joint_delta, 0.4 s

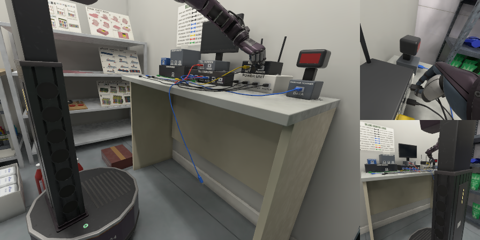R joints 47 51 -54 47 22 -62 128, 537 -575 960, 46 -16 -87, -31 -95 1, 0, tips 9 31 103, 13 49 105, 6 37 52, -8 36 47, -18 35 43. Torso joints 814. Base. Camera -209 -838 939, 70 65 -31, 69 -72 6

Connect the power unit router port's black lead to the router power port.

R511484500471497515495501t511520492i505477489m500500500r500499500l500500500 B500500500
